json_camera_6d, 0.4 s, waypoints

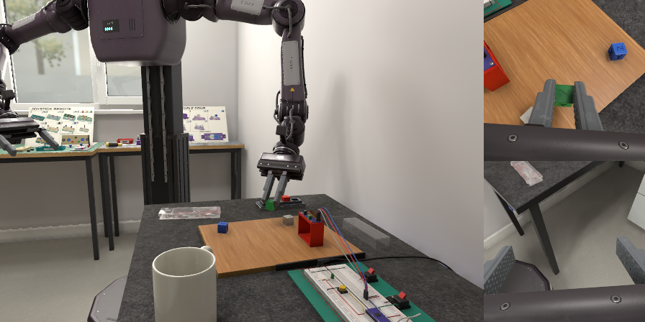R -590 -38 937, 76 59 -26, -44 18 -88, 110. L 71 91 793, -32 80 -50, -90 -8 44, 19. Base. Camera 1052, 0 -98 -18
{"right": {"position": [-0.590, -0.038, 0.937], "rotation": [0.475, -0.787, -0.394, -0.439, 0.176, -0.881], "gripper": 0.110}, "left": {"position": [0.071, 0.091, 0.793], "rotation": [-0.311, -0.589, -0.746, -0.896, -0.081, 0.437], "gripper": 0.019}, "base": [0.000, 0.000, 0.000]}

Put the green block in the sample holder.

{"right": {"position": [-0.590, -0.038, 0.937], "rotation": [0.475, -0.787, -0.393, -0.439, 0.175, -0.881], "gripper": 0.110}, "left": {"position": [0.090, 0.080, 0.821], "rotation": [0.000, -0.574, -0.819, -1.000, -0.005, 0.004], "gripper": 0.000}, "base": [0.000, 0.000, 0.000]}
